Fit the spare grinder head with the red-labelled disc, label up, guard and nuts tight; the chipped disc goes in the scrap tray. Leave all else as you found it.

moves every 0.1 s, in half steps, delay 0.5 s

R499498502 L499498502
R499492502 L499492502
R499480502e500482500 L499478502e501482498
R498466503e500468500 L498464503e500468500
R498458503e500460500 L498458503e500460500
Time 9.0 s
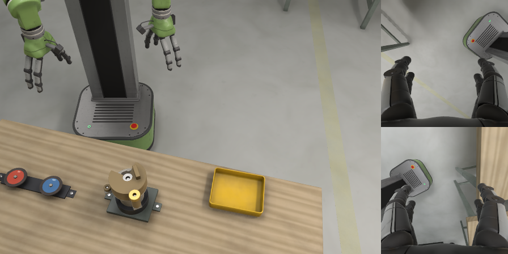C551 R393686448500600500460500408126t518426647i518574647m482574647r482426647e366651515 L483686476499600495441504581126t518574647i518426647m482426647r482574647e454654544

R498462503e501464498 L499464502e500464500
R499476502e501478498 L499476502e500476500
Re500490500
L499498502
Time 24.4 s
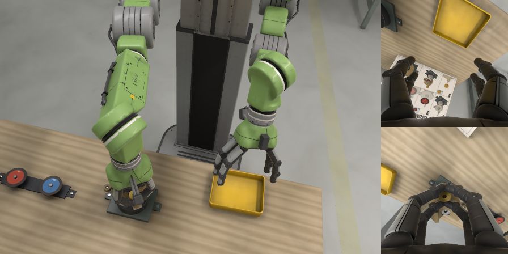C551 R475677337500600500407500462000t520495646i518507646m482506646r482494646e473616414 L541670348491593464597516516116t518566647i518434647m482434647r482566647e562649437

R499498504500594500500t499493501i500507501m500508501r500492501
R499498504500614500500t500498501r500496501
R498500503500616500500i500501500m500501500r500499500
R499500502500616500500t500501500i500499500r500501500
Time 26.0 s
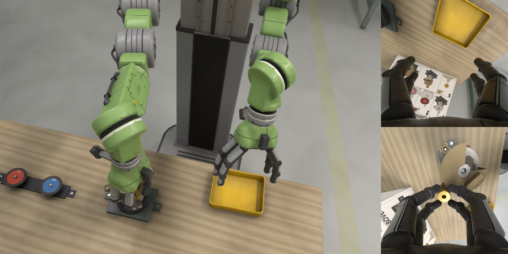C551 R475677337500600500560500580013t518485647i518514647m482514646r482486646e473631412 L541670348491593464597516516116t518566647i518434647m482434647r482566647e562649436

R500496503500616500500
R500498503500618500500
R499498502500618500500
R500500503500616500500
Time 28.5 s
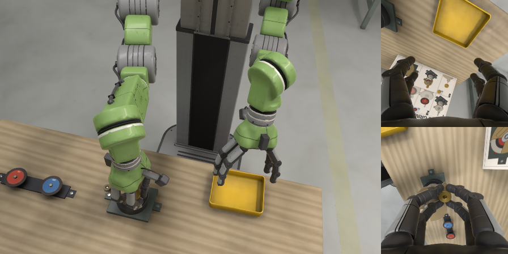C551 R475677337500600500483500401002t519492647i518511647m482510646r482491647e473640410 L541670348491593464597516516116t518566647i518434647m482434647r482566647e562649436

R502496504500382500500
R502496504500382500500
R501496506500382500500
R501496506499384502500
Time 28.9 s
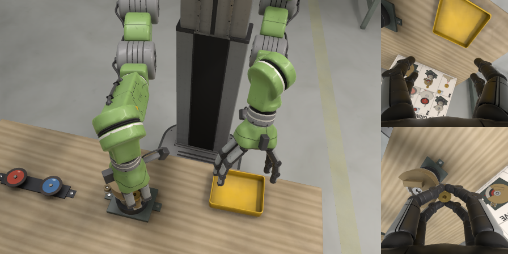C551 R475677337501600500565500424000t519494646i518508646m482507646r482493646e472637411 L541671348491593464597516516116t518566647i518434647m482434647r482566647e562650436

R501496506500384500500
R499496504500382500500
R499496504500382500500
R499496504500382500500
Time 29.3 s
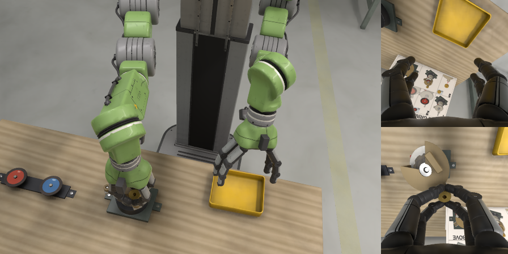C551 R475677337500600500600500503000t519494646i518508646m482507646r482493646e473634411 L541671348491593464597516516116t518566647i518434647m482434647r482566647e562650436

R499496504500382500500
R499496504498382499500
R499496504498384499500
R499496504500384500500
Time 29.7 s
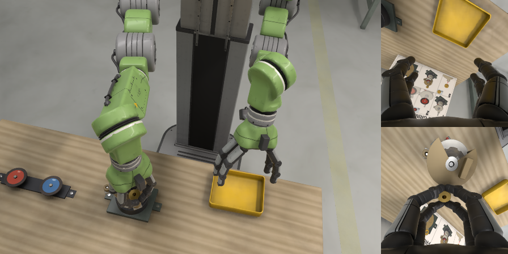C551 R475677337500600501562499579000t519494646i518507646m482506646r482492646e473631412 L541671348491593464597516516116t518566647i518434647m482434647r482566647e562650436

R500496503500382500500
R500496503500382500500
R499496504500382500500
R499496504498382499500
